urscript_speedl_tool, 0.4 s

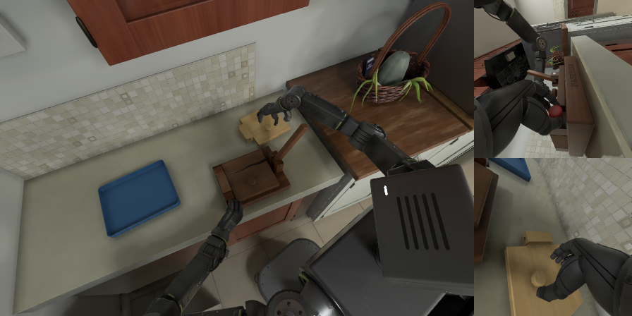R 86 837 660, 0 100 0, -94 0 34, 56, tips 12 5 104, 18 73 106, 3 74 105, -10 74 102, -23 75 91. L -72 850 274, -11 47 87, -84 42 -34, 17, tips 12 -24 104, 20 -53 105, 2 -54 105, -10 -48 102, -23 -50 92. Base. Camera 862, -6 87 49, 100 7 0

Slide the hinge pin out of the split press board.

speedl(in_tool([0.000, -0.001, -0.001, 0.00, 0.00, 0.00]), a=5) # right
rq_move(77) # right
set_thumb([0.000, 0.000, 0.000]) # right
set_index([0.000, 0.000, 0.000]) # right
set_middle([0.000, 0.000, 0.000]) # right
set_ring([0.000, 0.000, 0.000]) # right
set_little([0.000, 0.000, 0.000]) # right
speedl(in_tool([0.070, -0.001, -0.114, 0.00, 0.00, 0.00]), a=5) # left
rq_move(248) # left
set_thumb([-0.002, 0.015, 0.014]) # left
set_index([-0.001, -0.009, 0.005]) # left
set_middle([0.000, 0.000, 0.000]) # left
set_ring([0.000, 0.000, 0.000]) # left
set_little([0.000, 0.000, 0.000]) # left
set_base([0.000, 0.000, 0.000])
